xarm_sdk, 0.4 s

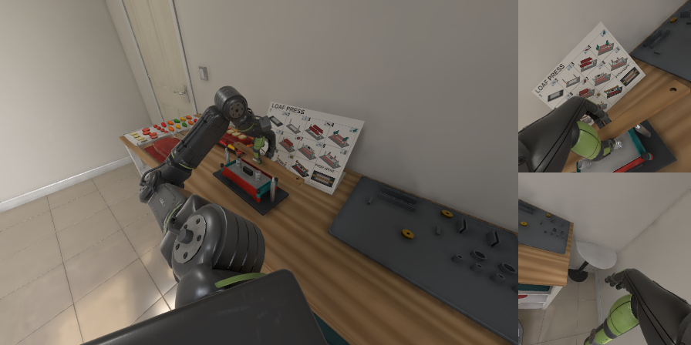R 279 -285 366, 0 0 -100, 100 0 0, 96, tips 15 -12 123, 21 106 124, 4 106 125, -13 107 122, -28 104 102. L 226 548 183, 0 1 -100, -91 -42 0, 23, tips 15 -27 125, 23 -65 126, 6 -65 125, -10 -42 56, -22 -42 51. Base. Head 71 37. Camera 47 84 499, 26 75 -61, 94 -33 0
right.set_servo_cartesian([278.7, -285.0, 365.7, -180.0, 0.1, 90.0])
right.set_gripper_position(850)
right.move_thumb(15.0, -12.1, 123.1)
right.move_index(21.1, 105.7, 124.2)
right.move_middle(4.0, 106.3, 125.3)
right.move_ring(-12.5, 106.7, 121.6)
right.move_little(-28.1, 104.4, 102.2)
left.set_servo_cartesian([226.0, 548.4, 182.6, -180.0, 0.4, -65.2])
left.set_gripper_position(201)
left.move_thumb(15.1, -27.1, 124.6)
left.move_index(23.3, -64.6, 126.0)
left.move_middle(6.0, -65.0, 125.2)
left.move_ring(-10.5, -42.5, 55.9)
left.move_little(-22.2, -41.7, 50.7)
base.move(0.0, 0.0, 0.0)
head.move(70.9, 37.2)

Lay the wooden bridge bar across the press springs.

right.set_servo_cartesian([278.3, -283.9, 366.0, -180.0, 0.2, 90.0])
right.move_thumb(14.9, -12.0, 123.1)
left.set_servo_cartesian([225.6, 549.3, 182.4, -179.9, 0.3, -65.2])
left.set_gripper_position(71)
left.move_thumb(17.1, -46.1, 119.0)
left.move_index(22.4, -54.1, 122.9)
left.move_middle(6.2, -56.8, 122.5)
left.move_ring(-10.7, -42.7, 55.8)
left.move_little(-21.7, -41.8, 51.0)
base.move(-41.4, 73.5, -0.2)
